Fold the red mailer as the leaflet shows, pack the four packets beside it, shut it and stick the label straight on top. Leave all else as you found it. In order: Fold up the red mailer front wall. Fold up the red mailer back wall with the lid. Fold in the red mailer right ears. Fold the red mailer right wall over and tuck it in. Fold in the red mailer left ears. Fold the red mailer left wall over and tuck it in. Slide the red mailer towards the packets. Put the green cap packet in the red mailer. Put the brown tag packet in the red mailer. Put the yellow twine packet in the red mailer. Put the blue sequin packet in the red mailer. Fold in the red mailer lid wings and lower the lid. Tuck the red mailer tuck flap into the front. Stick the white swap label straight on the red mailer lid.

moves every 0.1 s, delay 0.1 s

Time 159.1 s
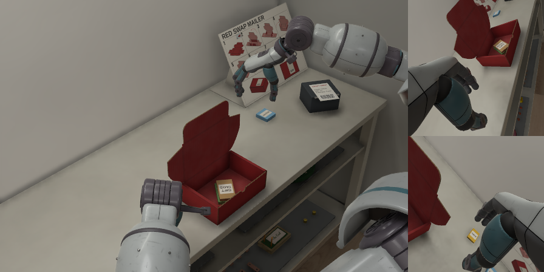C537 R537731616500600499406501535088t521504653i530613655m506613655e669697577 L474751485494600502503502400061t521482653i530402655m506401654e475713346

R468542534502509500500e460516497
R470550531502510500500e462518495
R471555528502510500500e462520493
R471557527502510500500e460521491
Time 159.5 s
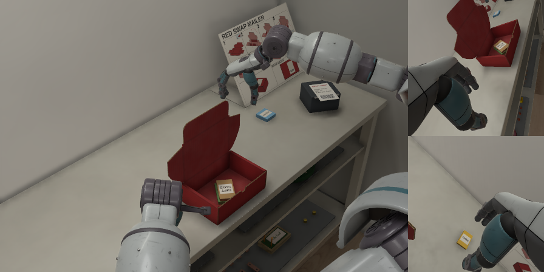C537 R523748632501600499412502548088t521504653i530613655m506613655e648704576 L474751485494600502503502400061t521482653i530402655m506401654e475714346

R474550524502508501500e463517491
R485531514
R494512504502502500500
hold
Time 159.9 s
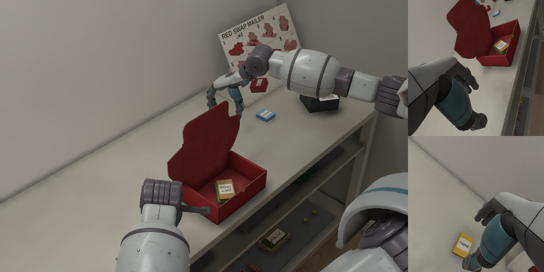C537 R515764640501600499417501556088t521504653i530613655m506613655e638708573 L474751485494600502503502400061t521482653i530402655m506401654e475714346

hold
R500501500
hold
hold
